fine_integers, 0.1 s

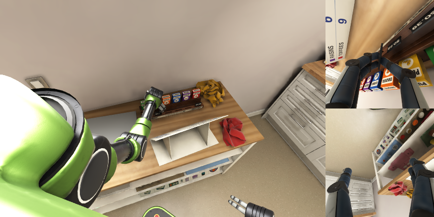R 367 -240 122, 32 17 -93, -1 98 17, 126, tips 0 -75 146, 12 74 147, -12 74 147. L 658 403 110, 30 -26 -92, 17 96 -22, 0, tips 0 8 144, 12 -7 146, -12 -8 146. Base. Head 32 52. Camera 97 41 975, 52 33 -79, 53 -85 0
36679,-24014,12200,294,28085,2494,12610,0,-7486,14559,1151,7364,14673,-1152,7365,14673,65787,40312,11028,1900,27908,-3485,0,0,846,14448,1152,-740,14635,-1152,-760,14623,0,0,0,5592,9083

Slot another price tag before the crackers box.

36678,-23997,12206,292,28082,2494,12610,0,-7483,14560,1152,7360,14675,-1152,7360,14675,69182,37999,10210,7635,27782,-2351,60,0,-229,13941,1152,246,14267,-1152,152,14258,-1,-1,0,5576,9083
